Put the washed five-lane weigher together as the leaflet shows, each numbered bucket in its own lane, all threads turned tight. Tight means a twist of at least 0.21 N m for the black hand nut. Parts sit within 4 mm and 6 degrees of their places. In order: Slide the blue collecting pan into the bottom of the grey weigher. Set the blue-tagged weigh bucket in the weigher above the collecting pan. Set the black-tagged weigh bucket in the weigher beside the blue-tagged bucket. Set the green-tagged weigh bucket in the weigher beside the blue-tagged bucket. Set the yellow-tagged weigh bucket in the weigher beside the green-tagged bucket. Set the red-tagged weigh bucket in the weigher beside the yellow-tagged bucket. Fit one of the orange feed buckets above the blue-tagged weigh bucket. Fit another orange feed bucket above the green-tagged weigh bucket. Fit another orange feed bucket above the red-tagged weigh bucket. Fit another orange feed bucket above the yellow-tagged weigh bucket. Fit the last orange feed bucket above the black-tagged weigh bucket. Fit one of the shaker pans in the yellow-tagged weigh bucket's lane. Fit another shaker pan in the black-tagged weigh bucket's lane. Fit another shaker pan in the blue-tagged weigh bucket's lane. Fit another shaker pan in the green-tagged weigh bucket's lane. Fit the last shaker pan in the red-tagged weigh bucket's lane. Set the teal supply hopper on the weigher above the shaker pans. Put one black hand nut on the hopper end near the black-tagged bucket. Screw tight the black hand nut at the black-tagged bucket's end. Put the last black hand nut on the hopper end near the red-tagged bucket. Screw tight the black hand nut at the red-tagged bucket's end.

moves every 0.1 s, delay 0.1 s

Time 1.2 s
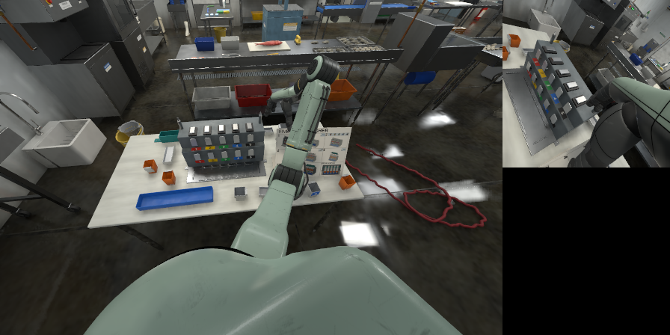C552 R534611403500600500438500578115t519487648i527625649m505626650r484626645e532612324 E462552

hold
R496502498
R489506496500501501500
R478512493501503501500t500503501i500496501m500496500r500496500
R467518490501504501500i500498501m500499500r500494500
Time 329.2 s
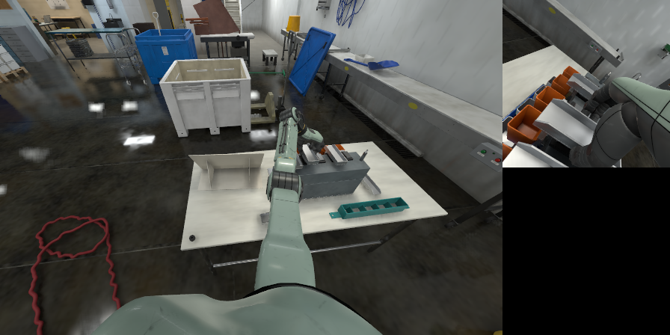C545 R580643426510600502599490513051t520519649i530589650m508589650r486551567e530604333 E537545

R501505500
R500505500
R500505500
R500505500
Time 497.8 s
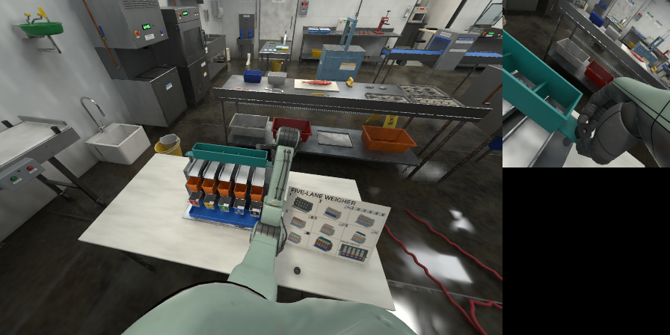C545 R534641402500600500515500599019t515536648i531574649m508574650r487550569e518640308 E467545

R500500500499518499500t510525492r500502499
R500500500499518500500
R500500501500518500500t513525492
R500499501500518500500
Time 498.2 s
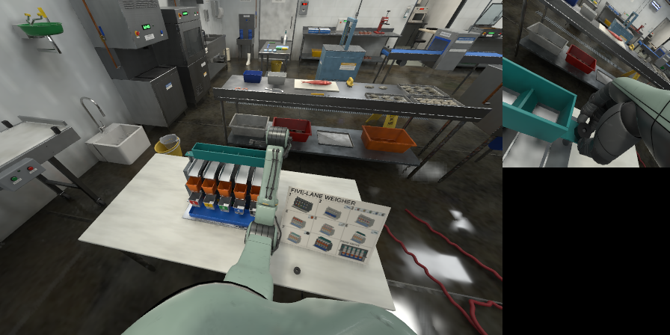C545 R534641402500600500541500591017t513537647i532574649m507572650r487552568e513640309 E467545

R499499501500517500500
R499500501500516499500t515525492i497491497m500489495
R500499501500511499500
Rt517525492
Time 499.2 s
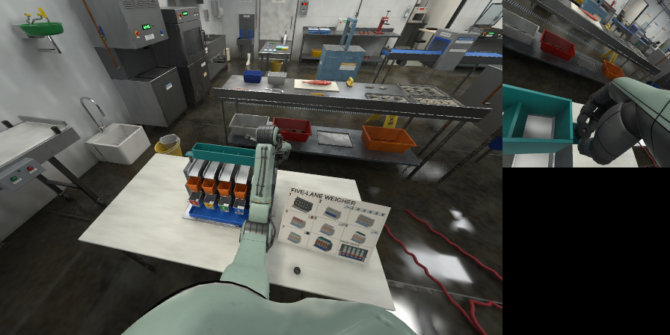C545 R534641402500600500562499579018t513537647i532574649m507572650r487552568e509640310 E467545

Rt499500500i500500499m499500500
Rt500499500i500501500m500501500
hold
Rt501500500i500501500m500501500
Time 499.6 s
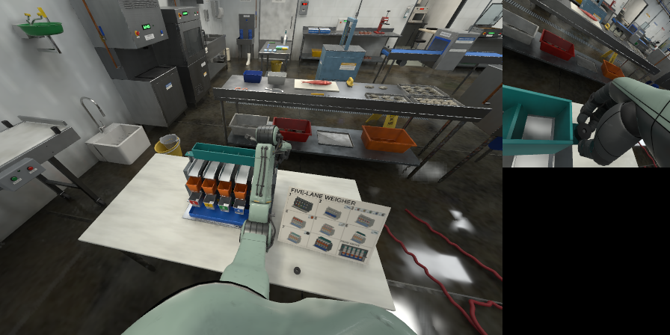C545 R534641402500600501562499578021t511534648i532575648m507573650r487552568e509639310 E467545

Rt502499500i500503500m500503500
Rt504495500i500508500m500508500r500499503
Rt507492500i499510501m501510500r500497507
Rt506494501i499507501r500497508
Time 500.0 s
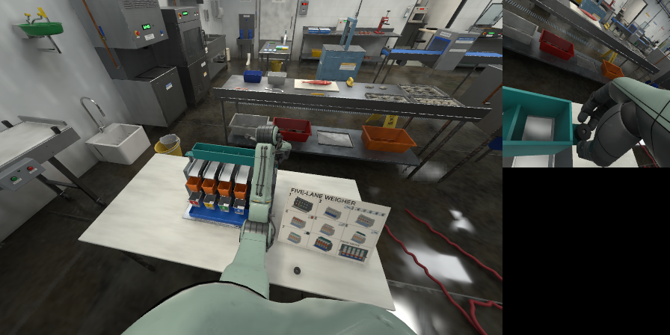C545 R534641402500600501563499578030t514531648i532581649m507579650r487551569e509639311 E467545

Rt504497501i499502501r500498507
Rr500499505
Rt501501500m500501500
Rr500500502
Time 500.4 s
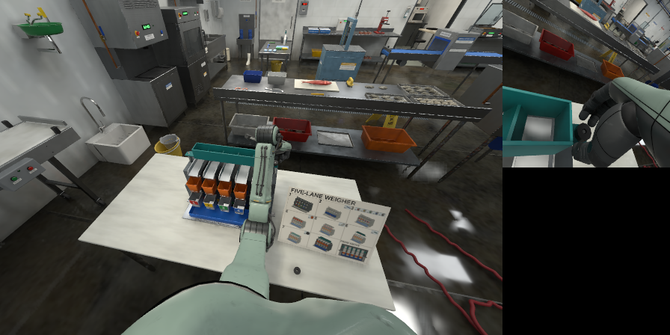C545 R534641402500600501563499578039t519526649i531585650m508584650r487548578e509639311 E467545

hold
hold
R500493500
R500485500
R500478500
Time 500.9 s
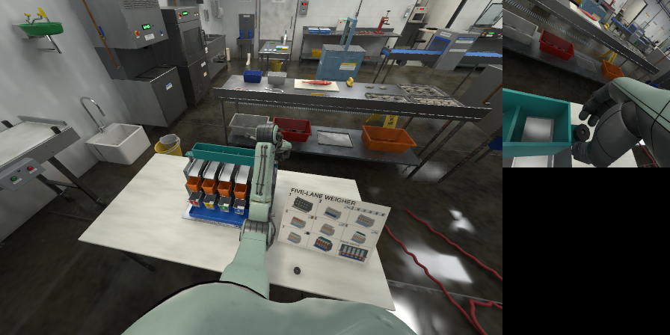C545 R534639402500600501563499578039t519527649i531585650m508585650r487548579e509639311 E467545

R500474500
R500476500
R500482500
R500490500
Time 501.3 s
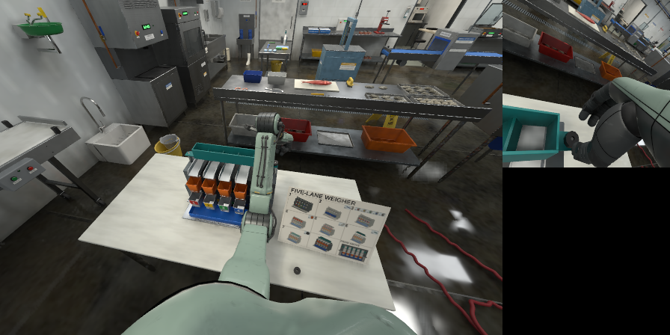C545 R534628402500600501563499578039t519527649i531585650m508585650r487548579e510633317 E467545

hold
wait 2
Rt500496501i499506501m500495497
Rt500484502i496518502m498480484
Rt501474502i493530501m499470463
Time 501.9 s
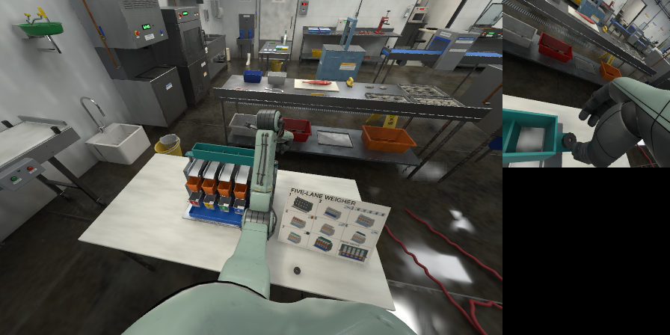C545 R534627402500600501563499578041t519525649i531588651m508582648r487548579e510632317 E467545

Rt500466498i493528499m500474453
Ri493522496m501488463
Rt500485497i495511497m501498477
Rm500500490
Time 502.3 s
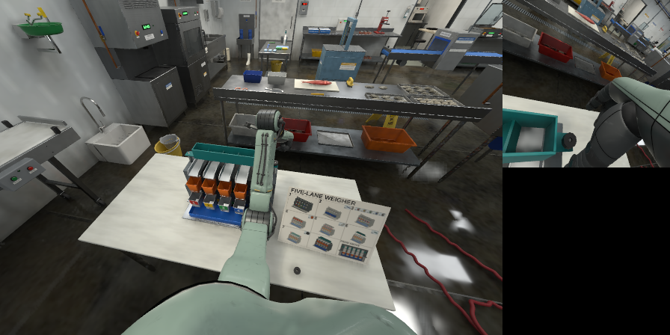C545 R534627402500600501563499578075t519492649i523620650m507552601r487548579e510632317 E467545

Rm500500495
R500500498500499500500t500506501i500499500
R498501491502496499500t500510501i500496501
R497502483504492498500t500512501i500494501
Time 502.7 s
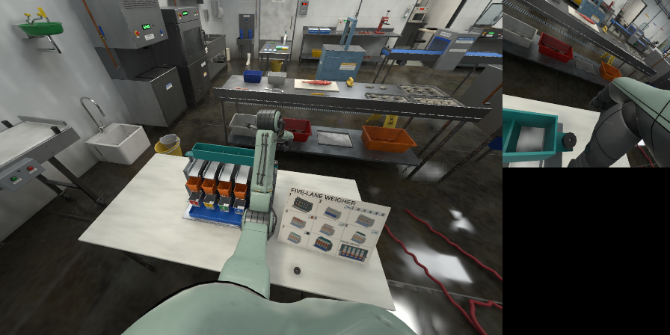C545 R534627401501600501561499579078t520490648i520621650m507553590r487548579e510634315 E467545

R496506470507488498500t500511500i500494500
R496510459508485498500t499511500i499494499
R497514451508484498500t499511500
R498516446507485498500t500511500
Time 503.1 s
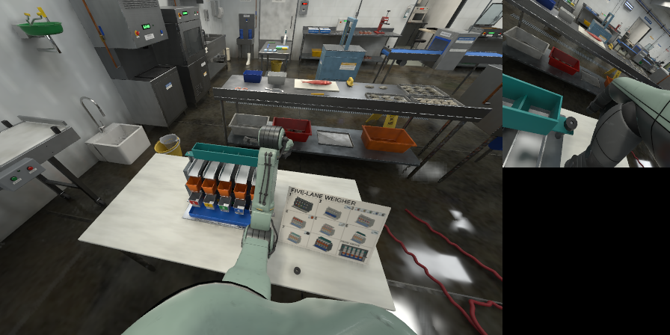C545 R533630390503599511548489587059t520503649i520611652m507553590r487548579e511644304 E467545

R499519443506485499500t500511500i500497499
R501521442504486500500t500510500i500493500
R503523443502487501500t500509500i500490500
R505526445501487501500t500502500i500490500
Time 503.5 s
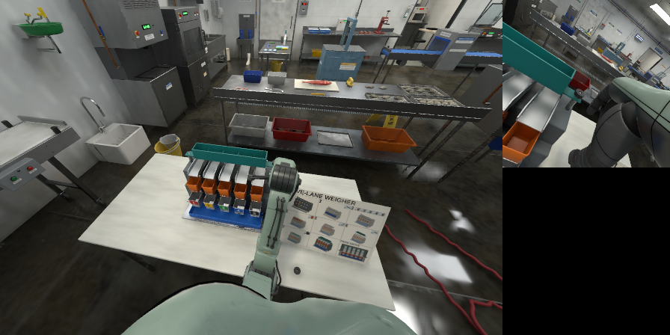C545 R533638363502598522524478594042t519518649i519604650m507553590r487548579e512662273 E467545

R508528447500487501500t500501500i500490500
R511530448498488501500t500502500i500490500
R513532451497489500500i500495500
R514535454496489500500t501500500
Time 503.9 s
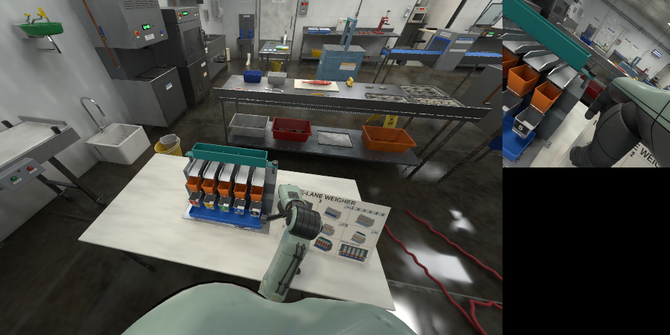C545 R536649343498597523508478597034t519520649i519594650m507552590r487548579e508666255 E467545

R516538457494489500500t501507499i501492499m500500498r500500499
R518540459493489499500t500501500i500498500m501500500r500500501
R520543463493489498500t500504499i500494499m500500499r500500499
R521545466493490498500t499498500i499502500m500500501r500500501
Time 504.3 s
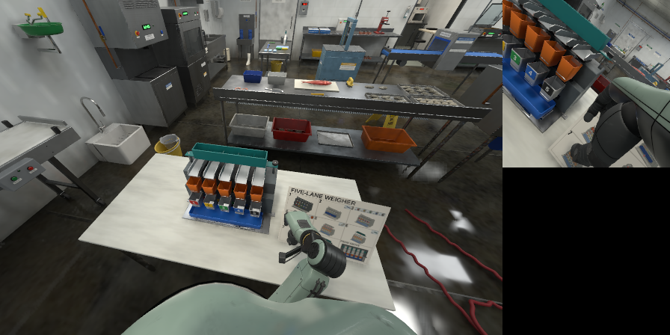C545 R542665323496599516492484598026t520525648i520587650m508552589r487548579e501668243 E467545

R521548469492490498500t500498500
R521549473492490497500
R519548479493491497500
R515544485495492497500
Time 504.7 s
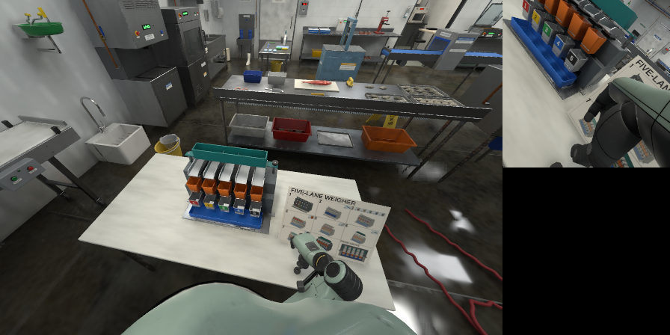C545 R552686309497600506476494597028t520523648i519589650m508552590r487548580e498668240 E467545

R510535490496495498500
R505524495497497498500
R502512498
hold
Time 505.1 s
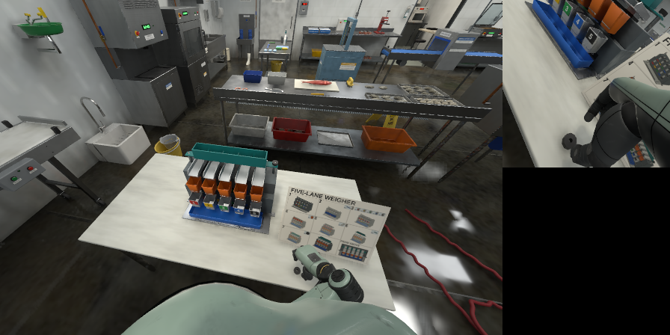C545 R556701304500600500467500595029t520523648i519589650m508552590r487548580e497668240 E467545

R500500500500500500500
hold
hold
R500504500
R500510500
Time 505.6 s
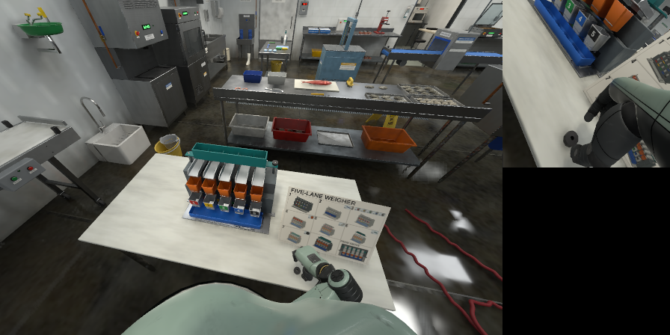C545 R557702304500600500467500594029t520523648i519589650m508552590r487548580e497668240 E467545

R500515500
R500517501
R500517501
R500515500
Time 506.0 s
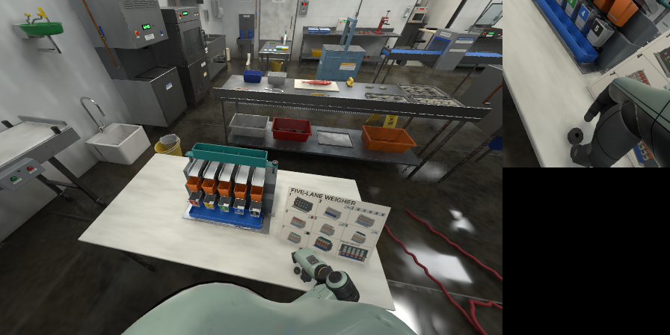C545 R557708304500600500467500594029t520523648i519589650m508552590r487548580e496668240 E467545

R499513500
R499511499
R500506500
R500502500
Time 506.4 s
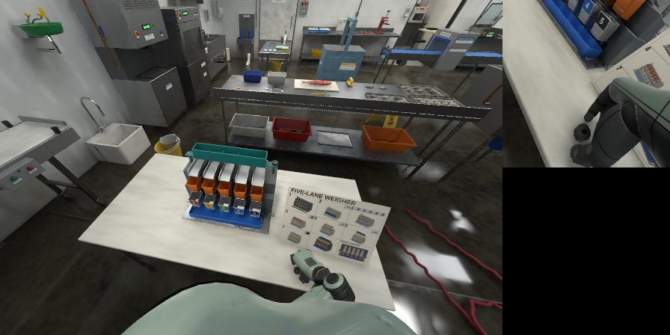C545 R556714304500600500467500594029t520523648i519589650m508552590r487548580e495668239 E467545

Ri500501500
Rt500502500i500498500
Rt500506500i501494500
Rt500509500i501491500
Rt500511500i501488500
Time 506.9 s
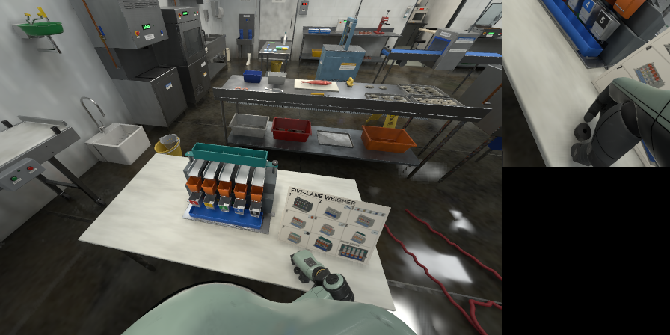C545 R557714304500600500467500594024t520526648i520587650m508552590r487548580e495668239 E467545

Rt500510500i501488500
Rt500509500i501490500
Rt500501500i500496499m500500499r500500499
Rt501505498i501492497m500500497r500500497
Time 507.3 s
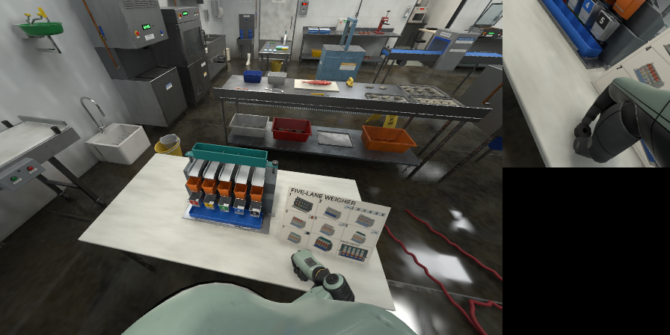C545 R557714304500600500467500594011t520535649i521579651m508552590r487548580e495668239 E467545

Rt501510497i502488496m500500496r500500496
Rt501511497m500500496
Rt501513497i501488497m500500496r500500496
Rm500500496
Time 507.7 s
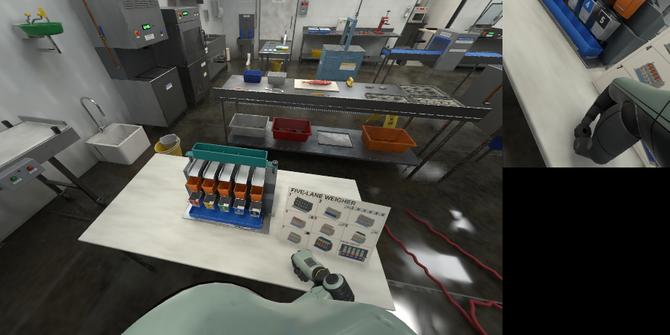C545 R557714304500600500467500594011t519534648i521577650m508552585r487548576e495668239 E467545

Rm500500496r500500497
Ri502489497m500500496r500501497
hold
R500498500t502512497m500500496r500501497
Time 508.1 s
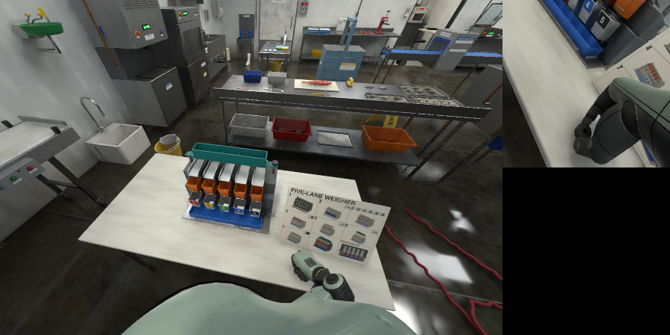C545 R556714304500600500467500594011t519535648i521576650m508553580r487549572e495668239 E467545

R500490500
R498479501m500501497r500501497
R495465504500500501500
R488457509500500503500
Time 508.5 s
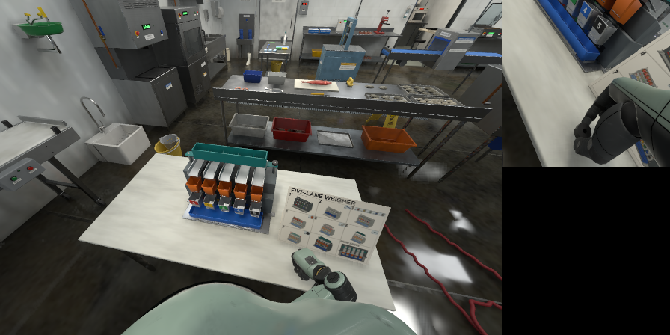C545 R556708304500600500467500594011t519535648i521577650m508553576r487550569e495668239 E467545

R477454515500500504500r500501499
R468457521500500505500
R461462524500499506500
R456466526500499506500
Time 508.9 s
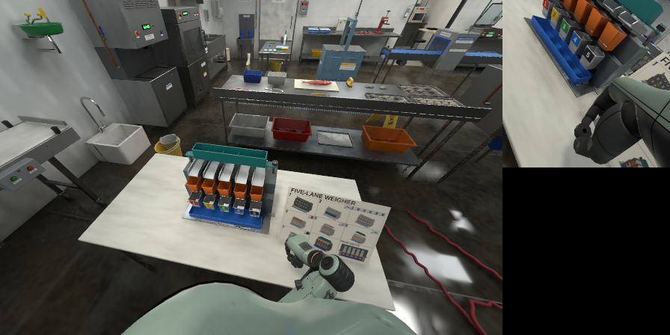C545 R544689311495600500467499594011t519535648i521577650m508554576r487551567e498668240 E467545

R453470527501500506500
R452472528501500506500
R451474528501500506500
R451474528501500505500
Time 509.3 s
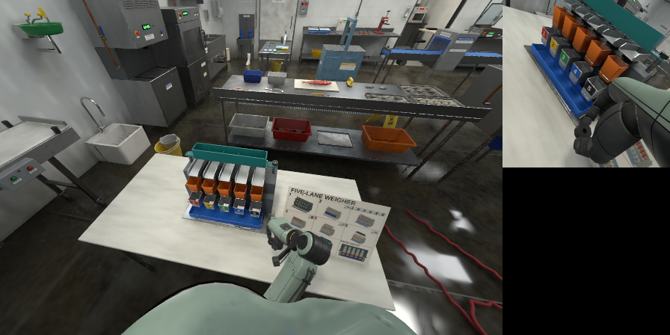C545 R523675323488599499467497594011t519535648i521577650m508554576r487551567e499668242 E467545

R451475528501500504500
R451476529501500504500
R451476529501499504500t503512497i501489497
R450476529501499504500
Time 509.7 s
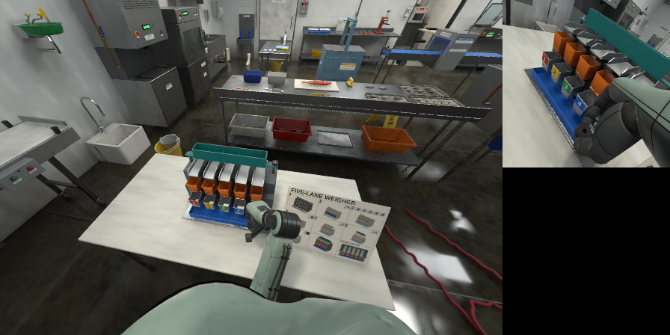C545 R502665335483599499467495594011t519535648i521577650m508554576r487551567e501668248 E467545

R450477530501500504500
R451477531
R451477531501500502500
R450477532
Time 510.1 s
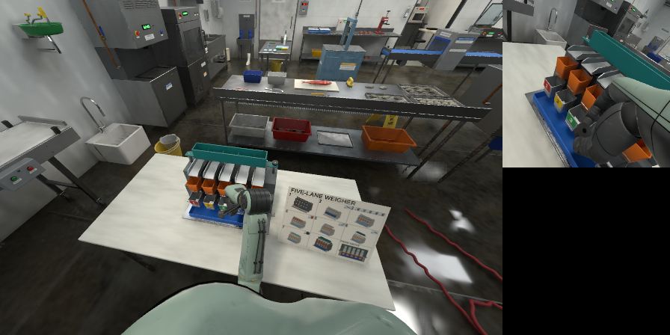C545 R480655348480598499467494594011t521535648i521577650m508554576r487551567e501665262 E467545

R451477532
R452476533
R452476534501499501500
R453476536
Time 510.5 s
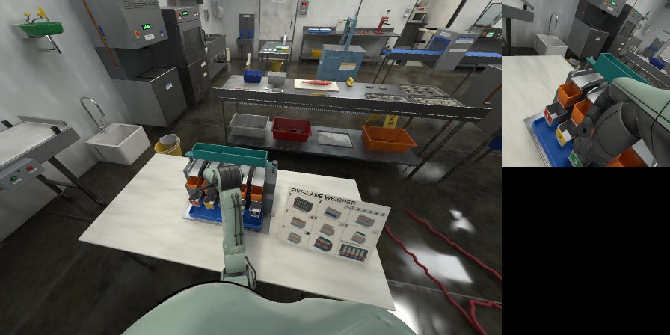C545 R459645362480598499467494594011t521535648i521577650m508554576r487551567e494660281 E467545

R454476537501500500500
R455476538501500499500
R456476539501500498500
R458476541501500498500
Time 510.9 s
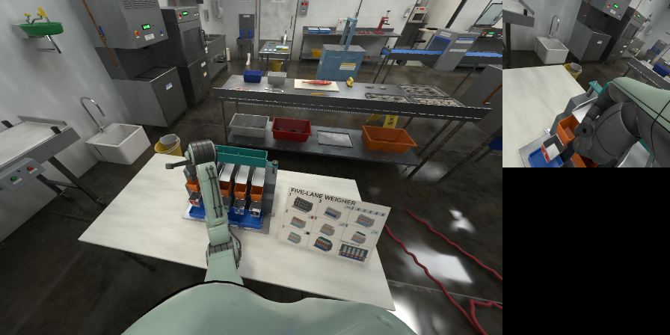C545 R439634378481598498466495594011t521535648i521577650m508554576r487551567e482649298 E467545

R461477544502500497500
R466479546502500496500
R472481546502500496500
R478484546502499495500
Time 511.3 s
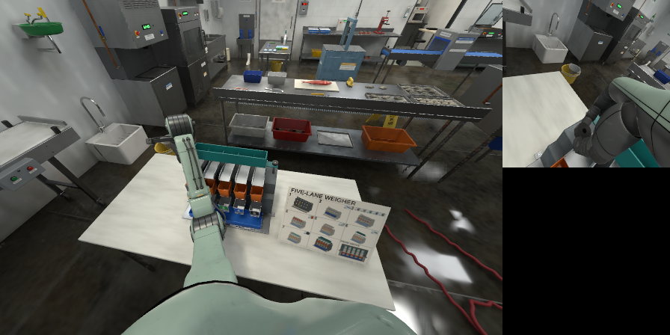C545 R423625397487599498465497594011t521535648i521577650m508554576r487551567e470632313 E467545

R488491545502499494500
R496499544502500494500
R503511538502500495500
R509521530502500495500t501513496
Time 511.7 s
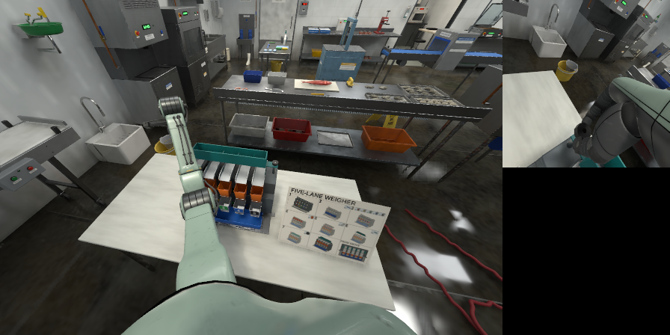C545 R419623416496600498464500593011t521535648i521577650m508554576r487551567e464615323 E467545

R509525519
R506522509
R503513503501500499500
R501505501
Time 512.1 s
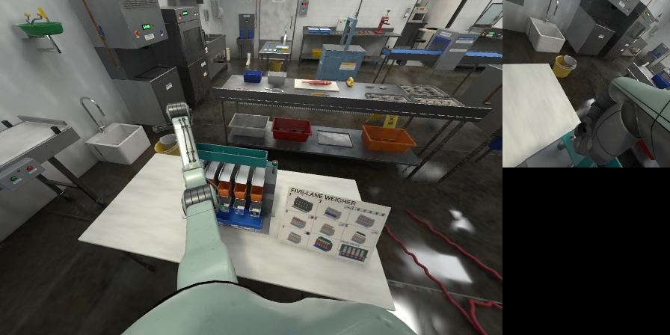C545 R422632423499600499463501593011t520535648i521577650m508554576r487551567e465612325 E467545

R500500500
hold
hold
R500502500
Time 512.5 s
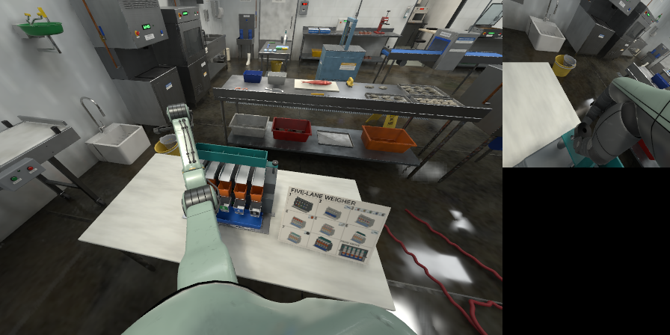C545 R422633423500600500463500593011t520535648i521577650m508554576r487551567e465613325 E467545

R500504500
R500505500
R501505500t501512497
R501506499
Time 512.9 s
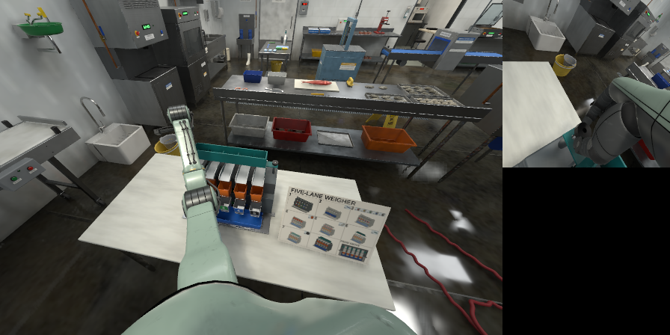C545 R422635423500600500463501593011t520535648i521577650m508554576r487551567e465614325 E467545

R501506499501500501500
R500505500
R500505500
R500505500
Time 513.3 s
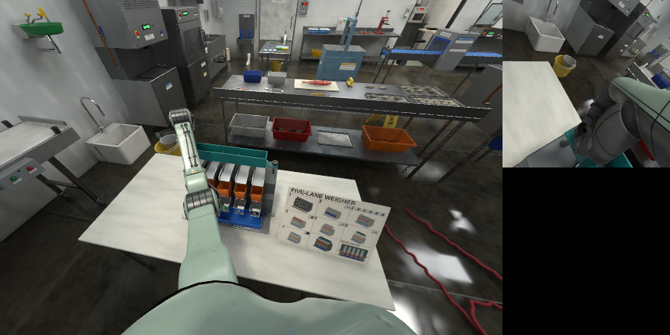C545 R422637423499600500463499593011t520535648i521577650m508554576r487551567e466616324 E467545

R500506500
R500505500
R500503500
hold
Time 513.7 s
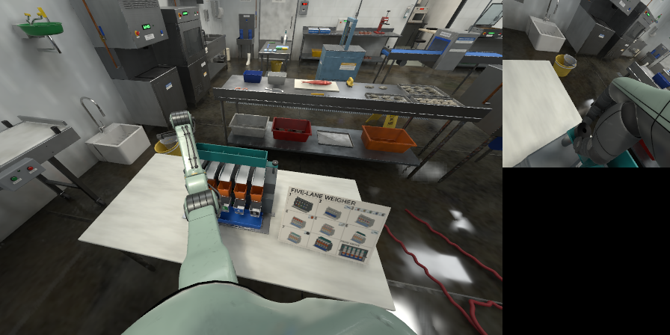C545 R422639423499600500463500593011t520535648i521577650m508554576r487551567e466617323 E467545

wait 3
Rt501507498i501494498m500500501r500500501
Rt500496500i500504500m500500503r500499502
Rt498495500i502505500m500500504r500499503
Rt492497500i508503500r500499503
Rt485503500i513497500m500500503r500500503
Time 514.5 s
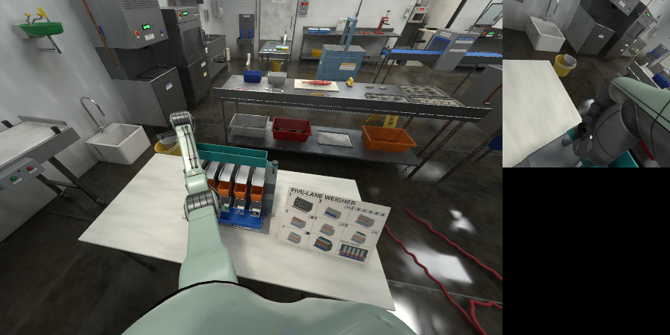C545 R422640423499600500463499593017t519531648i522581650m508553579r487550570e466617323 E467545

Rt483508500i515492500
Rt489509500i511491500m500500502r500500502
Rt499510500i503491499
Rt507512499i495488497m500500501
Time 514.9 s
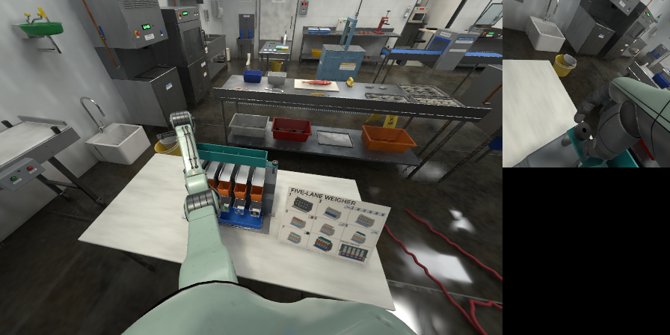C545 R422640423499600500463499593006t502539648i539573650m508553582r487550573e466617323 E467545

Rt510513498i492486496m500500501r500500501
Rt511508499i493490497
Rt511508499m500500501
Rt512508499i494491497
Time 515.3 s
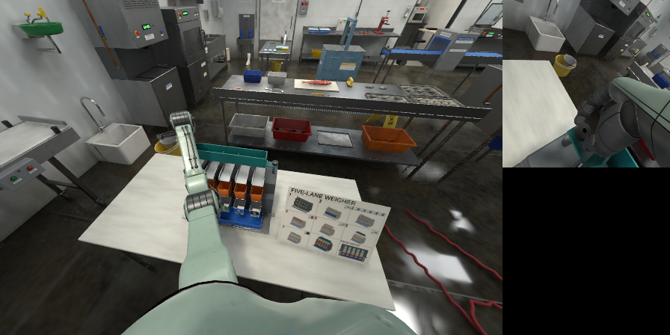C545 R422640423499600500463499593001t505542648i535570650m508553583r487550574e466617323 E467545

Rt513509498i494491496
Rt514509497i493491496m500500501r500500501
Rt515510496i493490495
Rt514512496i493489495
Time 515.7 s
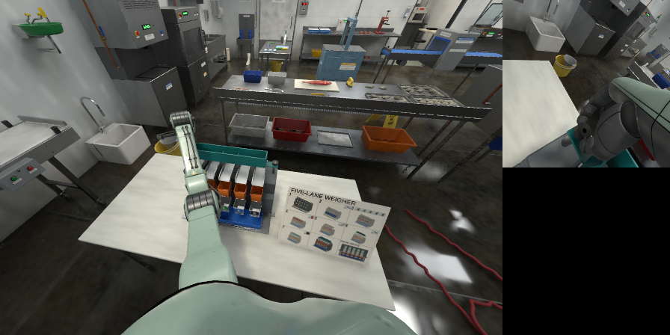C545 R422640423499600500463499593008t510537648i530574650m508553584r487550574e466617323 E467545

Rt513514496i495488496
Rt511515496i497487496
Rt504500499i497501500
Rt502497499i499504500
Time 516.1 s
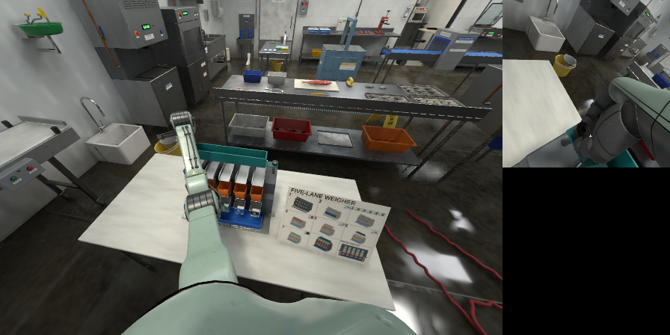C545 R422640423499600500463499593012t519535649i521577650m508553584r487550575e466617323 E467545

Rt500496500i500504500
R499500499t495498500i505502500
Rt488502500i511498500
Rt484507500i516494500
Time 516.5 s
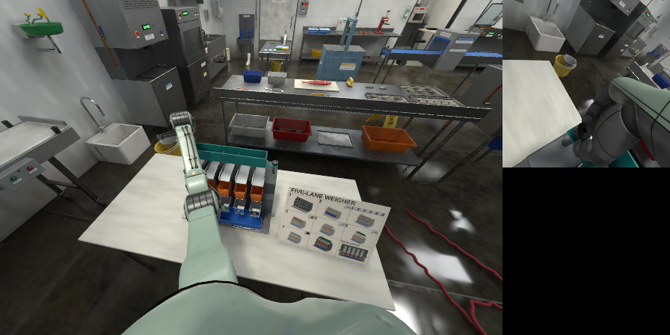C545 R422640423499600500463499593017t517531648i524581650m508553584r487550575e466617323 E467545

Rt486509500i514492500
Rt494510500i506491499
Rt504511499i498489498
Rt510513498i493487496
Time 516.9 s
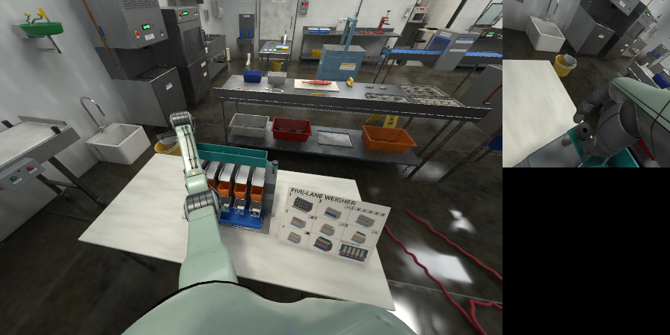C545 R422640423499600500463499593003t502541648i539571650m508553584r487550575e466617323 E467545

Rt512509499i493489497
Rt512508499
Rt512508499i493490497
Rt512509498i493490496
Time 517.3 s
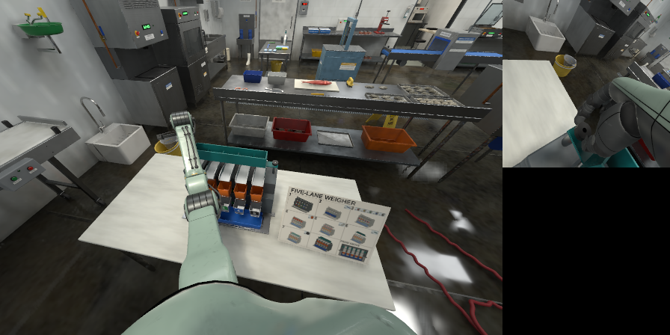C545 R422640423499600500463499593003t506541649i536571650m508553584r487550575e466617323 E467545

Rt512509497i492490495
Rt513511496i493489495
Rt513512496i494489495
Rt512513496i495488496
